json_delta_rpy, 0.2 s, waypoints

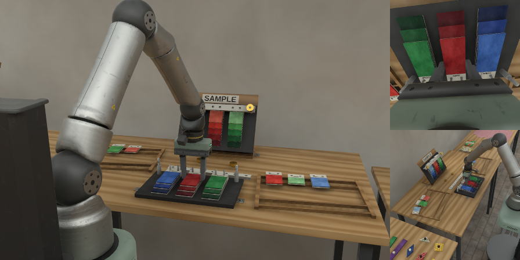R 507 -123 39, 0 0 -100, 0 100 0, 51. Base. Camera -618 -448 533, 92 26 -28, 27 -96 -1

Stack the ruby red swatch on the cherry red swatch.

{"arm": {"position": {"x": 0.1, "y": -0.1, "z": 0.1}, "grip": 0.60}, "base": {"forward": 0.0, "left": 0.2, "turn_left": 0.0}}
